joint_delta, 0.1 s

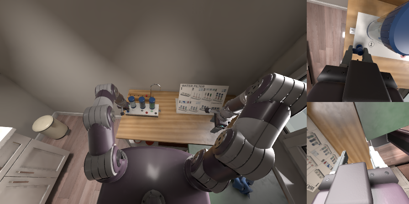R joints 33 12 35 108 0 25 69, 329 -365 280, 0 0 -100, -98 22 0, 68. L joints 14 61 29 65 14 13 -28, 540 294 84, 22 0 -98, -1 -100 0, 32. Torso joints 871. Base. Camera 16 5 938, 59 4 -81, 7 -100 0

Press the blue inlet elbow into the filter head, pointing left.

L500508496495495505503490 B500500500
